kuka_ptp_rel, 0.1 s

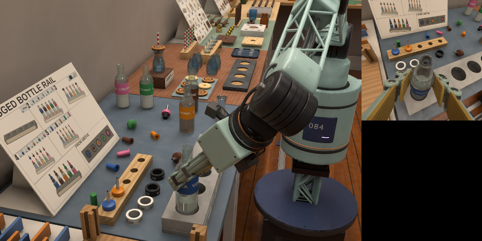R joints 9 61 50 -38 87 -61, 950 -363 139, -33 -58 -75, -86 50 0, 53. Torso joints 21. Base. Camera 1703 -175 665, -87 -23 -44, -26 97 0

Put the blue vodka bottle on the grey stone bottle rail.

PTP_REL {A1 0.01, A2 0.06, A3 0.15, A4 -0.01, A5 -0.17, A6 0.13}
GRIP(39.7)
